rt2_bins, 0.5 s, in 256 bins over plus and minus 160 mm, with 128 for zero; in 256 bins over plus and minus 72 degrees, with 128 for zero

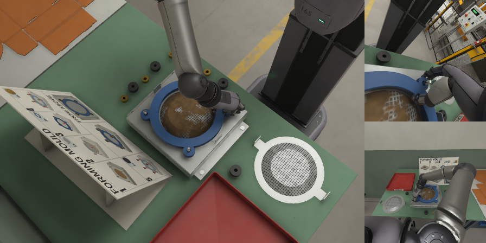R 391 -48 71, 3 -3 -100, -71 70 -4, 41, tips 12 13 105, 20 66 105, 4 66 105, -8 34 51. Base. Camera 768 176 991, -27 -29 -92, -68 74 -3

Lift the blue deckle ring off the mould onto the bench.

0 128 129 141 128 128 128 172 128 128 128 128 128 128 128 128 128 128 129 126 128 128 128
